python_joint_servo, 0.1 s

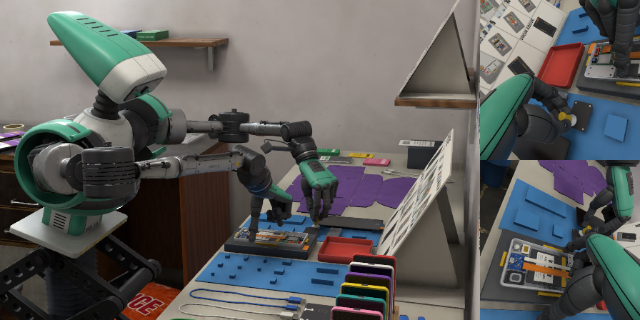R joints 121 43 -104 106 109 -47 -13, 515 -22 50, -4 1 -100, 33 94 0, 71, tips 15 -12 123, 15 105 123, 6 43 74, -10 40 66, -21 39 60. L joints 93 50 -72 100 81 -59 3, 605 117 46, 3 -3 -100, -70 71 -4, 4, tips 16 -36 125, 25 -55 126, 6 -56 125, -10 -43 56, -22 -42 51. Torso joints 130. Base. Camera 907 -1483 614, -29 92 -25, 96 29 -2
right.servo_j([2.107, 0.749, -1.819, 1.848, 1.904, -0.821, -0.232])
right.gripper.move(0.071)
right.move_thumb(0.015, -0.012, 0.123)
right.move_index(0.015, 0.105, 0.123)
right.move_middle(0.006, 0.043, 0.074)
right.move_ring(-0.010, 0.040, 0.066)
right.move_little(-0.021, 0.039, 0.060)
left.servo_j([1.630, 0.877, -1.264, 1.743, 1.413, -1.034, 0.047])
left.gripper.move(0.004)
left.move_thumb(0.016, -0.036, 0.125)
left.move_index(0.025, -0.055, 0.126)
left.move_middle(0.006, -0.056, 0.125)
left.move_ring(-0.010, -0.043, 0.056)
left.move_little(-0.022, -0.042, 0.051)
torso.move(0.130)
base.move(0.000, 0.000, 0.000)

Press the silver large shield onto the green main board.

right.servo_j([2.146, 0.770, -1.849, 1.880, 1.855, -0.810, -0.110])
right.gripper.move(0.072)
right.move_middle(0.006, 0.044, 0.075)
right.move_ring(-0.010, 0.040, 0.065)
right.move_little(-0.020, 0.039, 0.060)
left.gripper.move(0.000)
left.move_thumb(0.016, -0.048, 0.121)
left.move_index(0.022, -0.048, 0.124)
left.move_middle(0.006, -0.050, 0.123)
left.move_ring(-0.010, -0.043, 0.057)
